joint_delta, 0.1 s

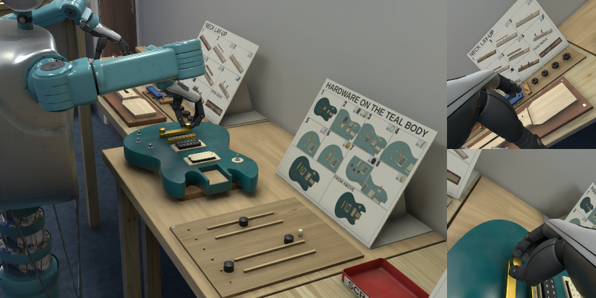R joints 106 14 -107 104 62 -94 123, 502 -58 946, 1 0 -100, 86 -51 0, 13, tips 14 32 124, 24 59 125, 7 60 124. L joints 51 77 -25 137 68 -87 51, 420 318 1048, 0 0 -100, -100 0 0, 96, tips 15 12 123, 21 -106 124, 4 -106 125. Torso joints 286. Base. Camera -294 -1509 1612, 49 77 -41, 85 -53 1

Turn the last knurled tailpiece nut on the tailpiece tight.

R508570489565439618342504t500498500i500503500m500504500 L501498499500499498500500 B500500500
